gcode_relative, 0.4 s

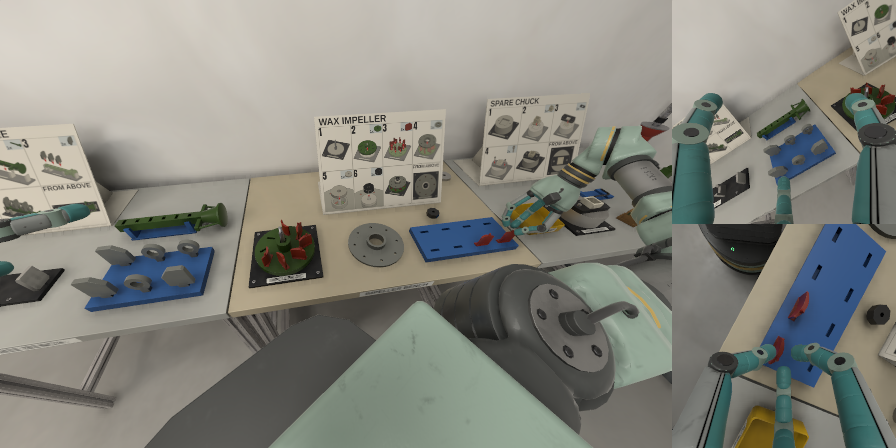R 102 -702 78, 18 31 -93, 87 -50 0, 21, tips 0 -19 147, 16 9 146, -16 9 146. L 465 123 349, 73 -56 -40, -61 -79 0, 142, tips 0 82 147, 71 -41 147, -71 -41 147. Base. Head -40 46. Camera 85 -53 521, 54 -44 -72, -64 -77 0

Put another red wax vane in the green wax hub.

T1 G91 G1 X-0.2 Y0.1 Z-22.6 A0.0 B0.0 C0.0 S21.1
